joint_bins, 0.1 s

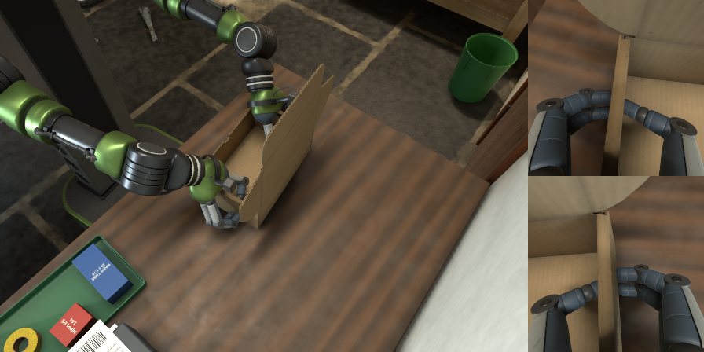R joints -5 -1 90 46 -59 67, 578 -111 15, 59 2 -81, 3 -100 -1, 4, tips 0 -14 126, 12 8 129, -12 8 129. L joints -7 -3 92 40 -55 73, 573 123 16, 60 7 -80, 6 -100 -4, 8, tips 0 13 130, 12 -12 130, -12 -12 131. Torso joints 653. Base. Camera 799 -376 745, -27 44 -86, 85 53 1

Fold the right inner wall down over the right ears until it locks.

127 128 127 125 130 128 0 128 127 128 128 128 128 128 129 128 128 128 128 128 128 128 15 128 128 128 128 128 128 128 128 128 128 128 128 128
